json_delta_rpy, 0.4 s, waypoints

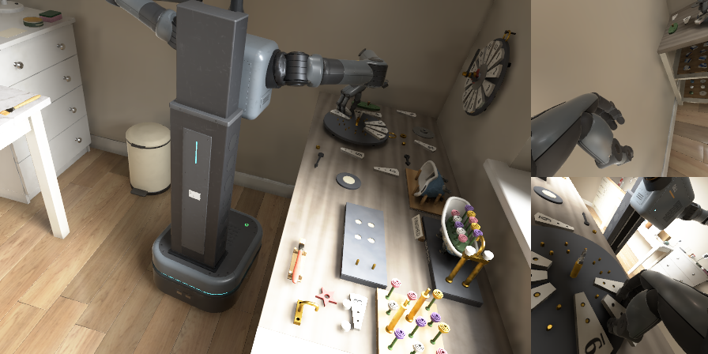R 514 -390 806, -1 0 -100, -70 72 1, 26, tips 19 26 123, 25 68 124, 6 69 124, -14 43 56. L 526 343 952, 1 0 -100, -87 50 -1, 40, tips 17 -18 124, 26 -75 125, 6 -75 125, -13 -40 67. Base. Camera -1096 -501 1530, 77 21 -60, 36 -92 15

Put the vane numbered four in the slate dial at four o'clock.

{"right": {"position": {"x": 0.0, "y": 0.0, "z": 2.0}, "thumb": {"thumb_x": -0.2, "thumb_y": -0.1, "thumb_z": 0.0}, "index": {"index_x": -0.3, "index_y": 0.1, "index_z": 0.0}, "middle": {"middle_x": 0.0, "middle_y": 0.5, "middle_z": 0.0}, "ring": {"ring_x": 0.1, "ring_y": -0.5, "ring_z": 1.5}}, "left": {"position": {"x": -0.3, "y": -0.4, "z": 0.0}, "thumb": {"thumb_x": 0.0, "thumb_y": 0.9, "thumb_z": 0.0}, "index": {"index_x": -0.4, "index_y": -0.1, "index_z": 0.0}, "middle": {"middle_x": 0.0, "middle_y": -0.1, "middle_z": 0.0}, "ring": {"ring_x": -0.3, "ring_y": -0.8, "ring_z": -0.5}}}
